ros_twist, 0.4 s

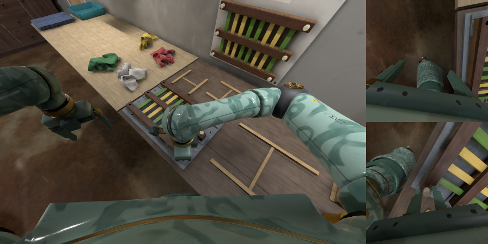R 307 -8 73, 1 -1 -100, 100 0 1, 27. L 376 323 128, 0 0 -100, 39 -92 0, 110. Base. Camera 152 -2 518, 54 -2 -84, -3 -100 0

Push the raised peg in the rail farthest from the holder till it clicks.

right_twist: {linear: {x: -0.001, y: -0.001, z: 0.048}, angular: {x: 0.04, y: 0.00, z: 0.00}}
right_gripper: {position: 0.027}
left_twist: {linear: {x: 0.000, y: 0.000, z: 0.000}, angular: {x: 0.00, y: 0.00, z: 0.00}}
left_gripper: {position: 0.110}
cmd_vel: {linear: {x: 0.000, y: 0.000}, angular: {z: 0.000}}
